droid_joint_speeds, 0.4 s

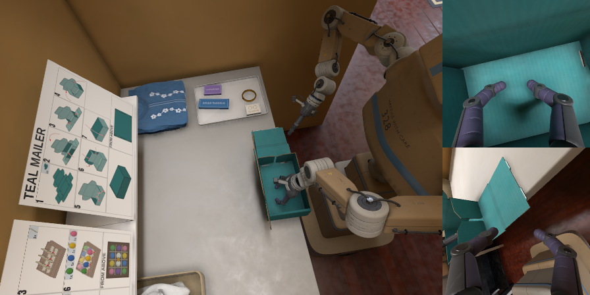R joints 54 74 -107 134 6 -38 -132, 330 -248 826, 59 38 -71, -43 -60 -67, 63, tips 0 -40 146, 0 40 147. L joints 92 -4 -118 81 -55 -17 -107, 462 29 819, 39 -10 -92, -21 -98 1, 37, tips 0 27 146, 0 -26 146. Torso joints 490. Base. Camera 648 360 1942, 1 -46 -89, -99 14 -9

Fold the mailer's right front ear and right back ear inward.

[-0.80, -0.46, 0.01, -0.42, 1.29, 0.02, -1.31, 0.50, 0.000, 0.000, 0.000, 0.000, 0.000, 0.000, -0.01, 0.00, 0.00, -0.01, 0.01, 0.00, -0.01, 0.49, 0.000, 0.000, 0.000, 0.000, 0.000, 0.000, 0.002, 0.000, 0.000, 0.000]
